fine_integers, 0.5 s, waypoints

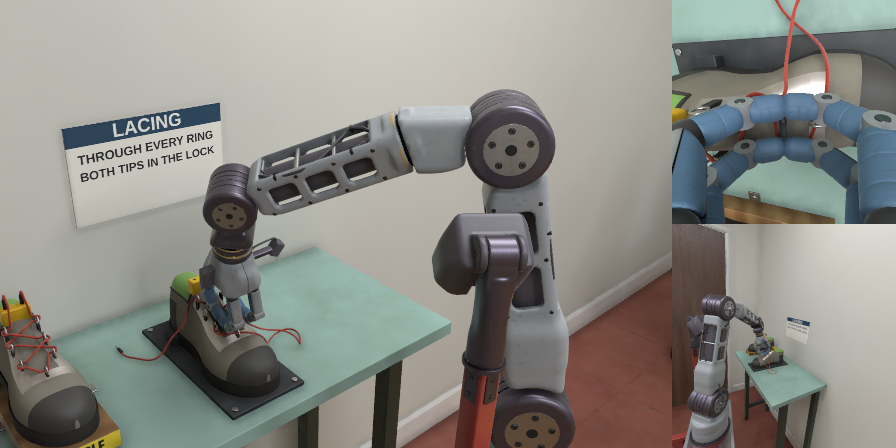R 675 320 102, 28 -8 -96, -96 -11 -27, 0, tips 18 -5 131, 18 5 131, -18 6 132, -18 -7 132. Base. Camera -189 696 697, 76 -51 -41, -55 -84 2
67511,31980,10189,-22103,20048,-4019,0,1789,-507,13087,1842,550,13128,-1842,608,13159,-1842,-717,13172,0,0,0

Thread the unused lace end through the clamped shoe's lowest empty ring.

67061,32753,10789,-22135,19953,-3056,14,1849,139,12542,1842,-657,12285,-1842,-589,12307,-1842,486,12317,8,1,-1
